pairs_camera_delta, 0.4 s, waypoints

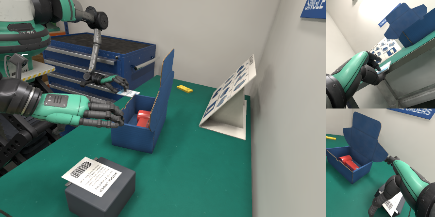R -183 45 477, 16 62 76, 97 -24 -1, 96, tips 15 -35 107, 21 128 108, 4 129 109, -12 129 105, -30 124 84. L -226 -91 1040, 69 71 8, -63 55 54, 29, tips 16 -35 122, 21 -96 127, 4 -61 126, -12 -76 122, -27 -78 109. Base. Camera 1244, 9 -87 -48

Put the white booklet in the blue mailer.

R: position x=+0 y=+0 z=+0 thumb thumb_x=+0 thumb_y=-1 thumb_z=-1 middle middle_x=+0 middle_y=+1 middle_z=+0 little little_x=+0 little_y=+0 little_z=+0 | L: position x=+4 y=-9 z=-6 rotation rx=+0.0 ry=-0.2 rz=+0.3 grip=-11 thumb thumb_x=+0 thumb_y=-6 thumb_z=-2 index index_x=+0 index_y=+1 index_z=+1 middle middle_x=+0 middle_y=+7 middle_z=-2 ring ring_x=+0 ring_y=+0 ring_z=+0 little little_x=+0 little_y=+0 little_z=+0 | base forward=+0 left=+0 turn_left=+0.0
